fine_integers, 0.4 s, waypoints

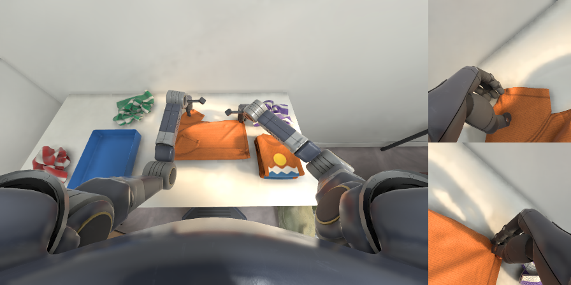R 579 -146 21, 0 0 -100, 100 1 0, 0, tips 15 41 125, 22 53 126, 4 50 126, -13 47 122, -28 49 109. L 637 137 26, 0 0 -100, -100 -1 0, 36, tips 14 -21 124, 21 -72 126, 4 -72 125, -13 -73 121, -27 -75 109. Base. Head 0 62. Camera 99 -1 660, 47 0 -88, 0 -100 0
57934,-14609,2108,22109,22301,43,0,1519,4086,12478,2165,5267,12637,410,5009,12561,-1264,4672,12185,-2785,4942,10921,63651,13685,2608,-22310,22117,-3,3575,1446,-2137,12401,2062,-7188,12558,382,-7237,12530,-1258,-7252,12134,-2743,-7459,10949,0,0,0,-9,10808

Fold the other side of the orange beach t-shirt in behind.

57948,-14548,2154,22110,22303,36,0,2082,7915,10273,1892,2797,11445,495,3875,11925,-1263,4745,12184,-2771,5020,10921,63645,13646,1434,-22255,21980,-113,3657,1392,-2121,12419,2058,-7194,12555,324,-7210,12546,-1262,-7257,12131,-2731,-7457,10950,52,11,-4,-12,10806
